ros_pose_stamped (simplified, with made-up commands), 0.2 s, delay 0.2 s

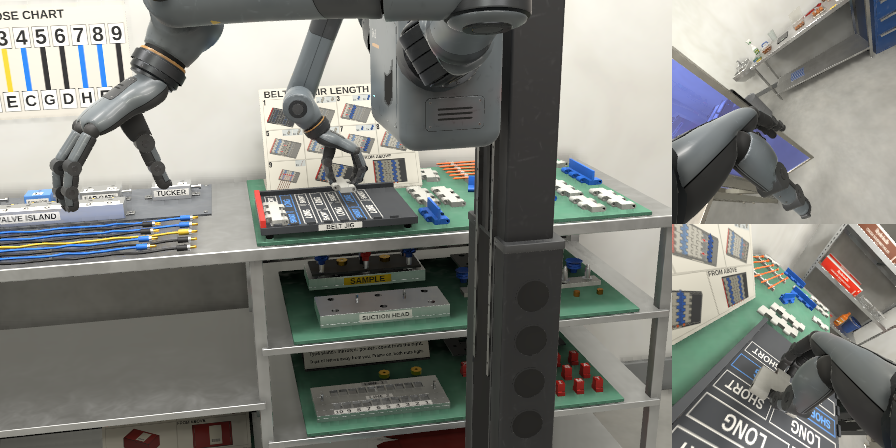R 125 -526 90, 1 0 -100, -100 -1 -1, 32, tips 17 23 123, 26 72 125, 6 72 124, -14 67 121. L 542 404 352, 0 0 -100, -92 -39 0, 96, tips 17 13 122, 29 -106 123, 6 -107 125, -18 -107 121. Base. Camera 412 1363 598, -13 -94 -31, -99 15 -3
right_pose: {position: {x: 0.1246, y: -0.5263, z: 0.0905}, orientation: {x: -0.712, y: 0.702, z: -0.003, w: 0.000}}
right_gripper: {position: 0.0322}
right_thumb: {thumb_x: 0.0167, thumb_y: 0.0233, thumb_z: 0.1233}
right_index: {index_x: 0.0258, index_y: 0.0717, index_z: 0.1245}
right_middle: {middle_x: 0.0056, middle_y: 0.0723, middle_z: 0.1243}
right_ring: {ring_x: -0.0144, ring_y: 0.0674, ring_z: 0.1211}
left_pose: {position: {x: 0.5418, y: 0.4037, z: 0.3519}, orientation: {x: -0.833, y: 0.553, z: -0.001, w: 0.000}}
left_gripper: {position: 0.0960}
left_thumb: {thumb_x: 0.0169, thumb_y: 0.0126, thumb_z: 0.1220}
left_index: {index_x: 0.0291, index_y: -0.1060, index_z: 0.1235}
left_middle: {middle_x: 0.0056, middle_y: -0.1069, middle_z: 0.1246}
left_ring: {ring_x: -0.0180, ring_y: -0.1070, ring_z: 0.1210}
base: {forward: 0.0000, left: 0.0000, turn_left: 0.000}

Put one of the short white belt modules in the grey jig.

right_pose: {position: {x: 0.2165, y: -0.5586, z: 0.0892}, orientation: {x: -0.700, y: 0.714, z: -0.003, w: 0.002}}
right_gripper: {position: 0.0174}
right_thumb: {thumb_x: 0.0191, thumb_y: 0.0413, thumb_z: 0.1191}
right_index: {index_x: 0.0249, index_y: 0.0607, index_z: 0.1222}
right_middle: {middle_x: 0.0056, middle_y: 0.0664, middle_z: 0.1232}
right_ring: {ring_x: -0.0146, ring_y: 0.0666, ring_z: 0.1210}
left_pose: {position: {x: 0.5418, y: 0.4035, z: 0.3519}, orientation: {x: -0.833, y: 0.553, z: -0.001, w: 0.000}}
base: {forward: -0.0001, left: 0.0000, turn_left: 0.000}
